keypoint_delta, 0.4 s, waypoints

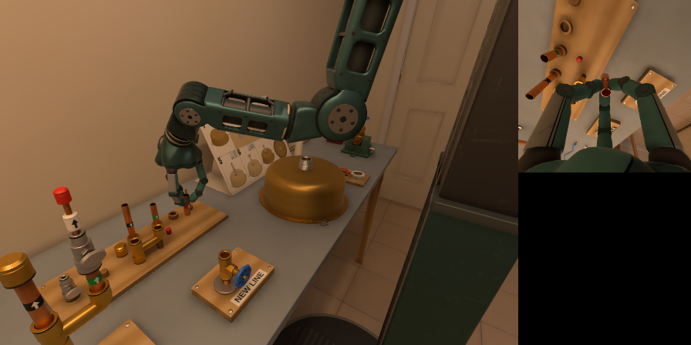R -175 331 528, -1 100 1, 78 1 -62, 9, tips 0 -12 152, 13 8 152, -10 6 152. Base. Camera 467, 0 44 90, 100 -1 0

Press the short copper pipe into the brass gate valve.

R586465384498500502505500496t500520488i474485482m525486481
